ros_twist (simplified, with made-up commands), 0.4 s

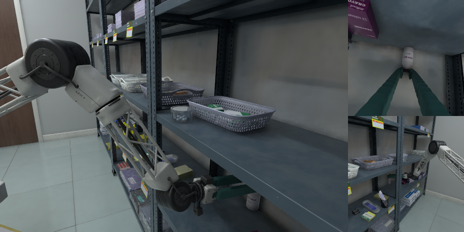R 1249 520 134, 63 75 -21, -77 64 0, 28. Camera 1171 -335 644, -30 91 -27, 95 32 1

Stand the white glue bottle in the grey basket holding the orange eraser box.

twist: {linear: {x: -0.074, y: -0.062, z: 0.063}, angular: {x: 0.00, y: 0.00, z: 0.00}}
gripper: {position: 0.000}
